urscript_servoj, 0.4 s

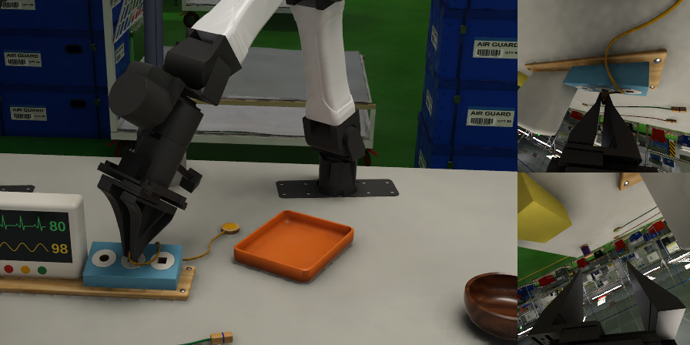R joints -7 -36 154 1 79 12, 361 -297 104, 88 8 -48, 6 96 27, 75. L joints 44 15 109 21 87 11, 355 -14 52, 38 -45 -81, 60 78 -15, 9. Camera 1276 74 549, -92 7 -39, 7 100 1
servoj([-0.1257, -0.6306, 2.6828, 0.0254, 1.3832, 0.2089]) # right
rq_move(0) # right
servoj([0.7748, 0.2532, 1.9052, 0.3612, 1.5138, 0.1871]) # left
rq_move(225) # left

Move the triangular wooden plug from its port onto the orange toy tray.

servoj([0.7705, 0.2542, 1.8595, 0.4106, 1.5131, 0.1839]) # left
rq_move(255) # left
